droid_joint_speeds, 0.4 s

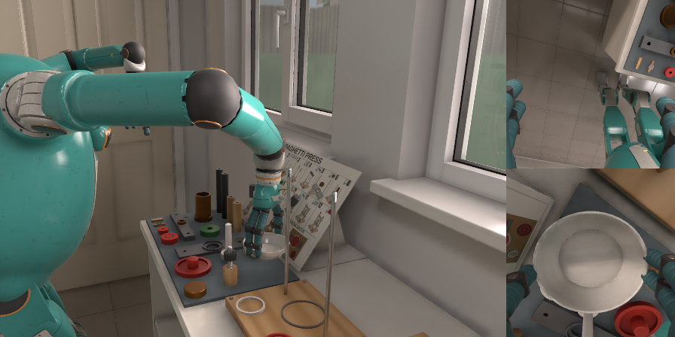R joints 82 79 -90 101 -88 64 14, 449 -353 93, 0 1 -100, -90 -43 -1, 104, tips 0 -62 146, 12 59 147, -12 59 147. L joints 86 80 -55 127 -75 95 -22, 358 234 288, 0 0 -100, 0 -100 0, 126, tips 0 75 145, 12 -74 147, -12 -74 147. Torso joints 473. Base. Camera -101 -1084 521, 55 79 -27, 82 -57 1

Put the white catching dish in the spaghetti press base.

[0.34, 0.26, 0.11, 0.16, 0.27, 0.39, -0.12, 0.29, 0.000, 0.000, 0.000, 0.000, 0.000, 0.000, 0.000, 0.000, 0.000, 0.00, -0.01, 0.00, 0.00, 0.00, 0.00, 0.00, 0.00, 0.000, 0.000, 0.000, 0.000, 0.000, 0.000, 0.000, 0.000, 0.000, 0.001, 0.000, 0.000, 0.000]
